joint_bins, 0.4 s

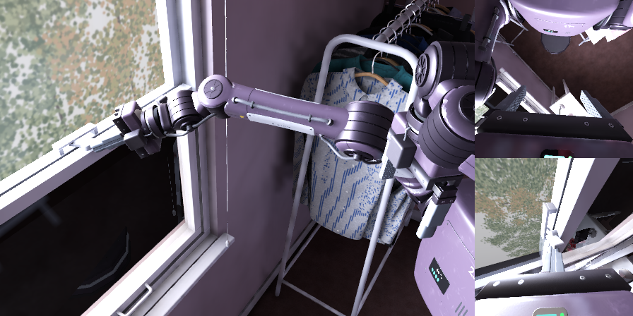R joints 135 -12 133 65 34 1 122, 795 -362 1516, 91 -11 -40, -40 5 -91, 0. L joints 165 12 -120 77 50 115 -73, 308 -5 1634, 0 0 -100, 0 100 0, 110. Torso joints 932. Camera 633 380 2074, -14 -75 -64, -98 17 1

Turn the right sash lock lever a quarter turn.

128 136 124 127 134 125 122 0 128 128 128 128 128 128 128 255 128
